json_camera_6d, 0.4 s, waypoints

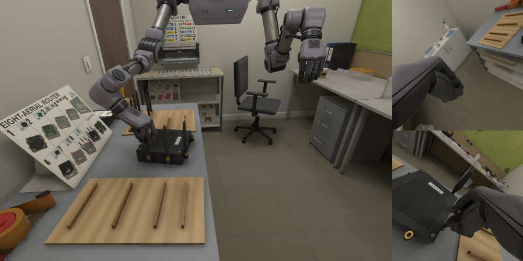R -191 34 774, 7 88 47, 99 -1 -13, 21, tips 15 29 124, 22 65 126, 5 65 125, -12 41 60, -27 39 54. L 381 -184 741, 3 89 46, 28 -45 85, 0, tips 14 -39 124, 21 -48 125, 5 -49 125, -11 -51 122, -29 -52 109. Base. Camera 1366, -3 -88 -47
{"right": {"position": [-0.191, 0.034, 0.774], "rotation": [0.104, -0.471, 0.876, 0.992, -0.015, -0.126], "gripper": 0.021, "thumb": [0.015, 0.029, 0.124], "index": [0.022, 0.065, 0.126], "middle": [0.005, 0.065, 0.125], "ring": [-0.012, 0.041, 0.060], "little": [-0.027, 0.039, 0.054]}, "left": {"position": [0.381, -0.184, 0.741], "rotation": [-0.958, -0.105, 0.266, 0.284, -0.452, 0.846], "gripper": 0.000, "thumb": [0.014, -0.039, 0.124], "index": [0.021, -0.048, 0.125], "middle": [0.005, -0.049, 0.125], "ring": [-0.011, -0.051, 0.122], "little": [-0.029, -0.052, 0.109]}, "base": [0.000, 0.000, 0.000]}

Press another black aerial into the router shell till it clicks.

{"right": {"position": [-0.192, -0.004, 0.754], "rotation": [0.104, -0.471, 0.876, 0.992, -0.015, -0.126], "gripper": 0.021, "thumb": [0.015, 0.029, 0.124], "index": [0.022, 0.065, 0.125], "middle": [0.005, 0.065, 0.125], "ring": [-0.011, 0.040, 0.066], "little": [-0.027, 0.038, 0.059]}, "left": {"position": [0.381, -0.183, 0.740], "rotation": [-0.958, -0.105, 0.266, 0.284, -0.452, 0.846], "gripper": 0.000, "thumb": [0.015, -0.042, 0.123], "index": [0.020, -0.051, 0.125], "middle": [0.005, -0.049, 0.124], "ring": [-0.012, -0.051, 0.122], "little": [-0.029, -0.052, 0.109]}, "base": [0.000, 0.000, 0.000]}
